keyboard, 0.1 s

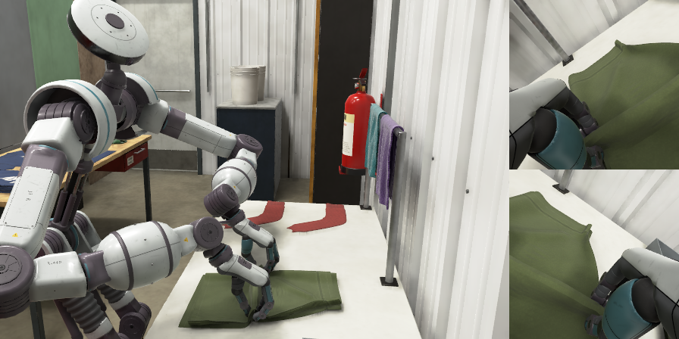R -5 675 1069, 2 100 -1, 99 -2 -13, 3, tips 22 50 151, 29 74 154, 6 73 154. L 18 678 1302, 3 100 0, -99 3 12, 4, tips 23 -50 150, 31 -74 153, 6 -75 153. Base. Camera 1502, 0 26 97, 100 0 0

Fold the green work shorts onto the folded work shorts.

R> r8 x3 L> r8 x4
